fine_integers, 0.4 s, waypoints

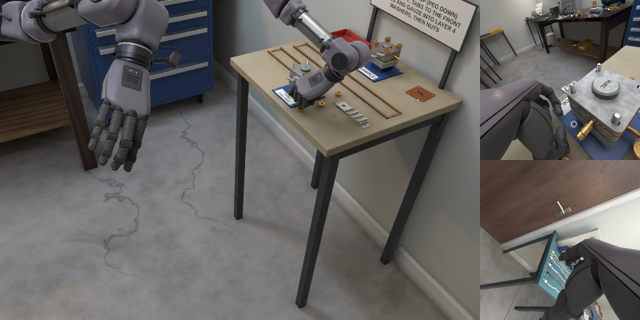R 339 -368 291, -13 -48 -87, 90 -42 10, 96, tips 15 -12 123, 26 105 124, 5 106 125, -16 106 122, -40 102 103. L 229 315 21, -24 25 -94, 57 82 8, 8, tips 15 -30 108, 22 -62 110, 5 -43 74, -11 -40 66, -27 -38 60. Base. Camera 911 -648 797, -53 53 -66, 69 72 3
33870,-36798,29065,23221,14481,-5330,9600,1501,-1206,12306,2592,10544,12443,500,10634,12532,-1610,10619,12174,-3972,10203,10318,22948,31462,2120,-8203,-27022,-2506,757,1520,-3035,10817,2227,-6234,10974,500,-4350,7446,-1130,-4012,6625,-2703,-3757,5966,0,0,0

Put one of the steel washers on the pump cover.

33880,-36804,29073,23223,14483,-5329,9600,1499,-1201,12307,2592,10539,12445,500,10631,12533,-1610,10615,12175,-3972,10200,10320,22102,32331,602,-8218,-27050,-2521,771,1524,-3029,10905,2213,-6257,10968,500,-4350,7404,-1131,-4014,6595,-2704,-3759,5935,-7,9,-3
